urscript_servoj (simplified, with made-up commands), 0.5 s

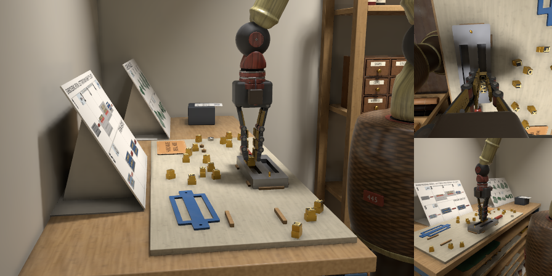R joints 23 14 25 114 1 27 -91, 450 -179 909, 0 0 -100, 92 -39 0, 14. Torso joints 240. Base. Camera 1088 714 1197, -48 -85 -22, -87 50 -1
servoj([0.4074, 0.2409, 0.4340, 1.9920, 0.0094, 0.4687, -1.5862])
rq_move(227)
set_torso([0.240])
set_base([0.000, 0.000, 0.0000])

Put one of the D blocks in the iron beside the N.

servoj([0.4113, 0.2524, 0.4422, 1.9884, 0.0092, 0.4523, -1.5902])
rq_move(236)
